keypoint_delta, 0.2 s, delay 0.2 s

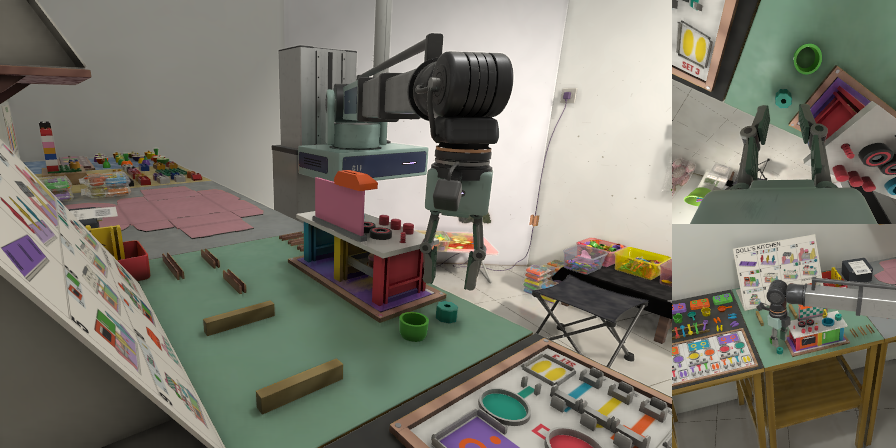R 149 205 481, 0 100 0, -93 0 37, 38. Camera 269, 0 28 96, 100 -1 0

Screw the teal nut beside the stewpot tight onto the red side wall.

R500513501500500498500501498
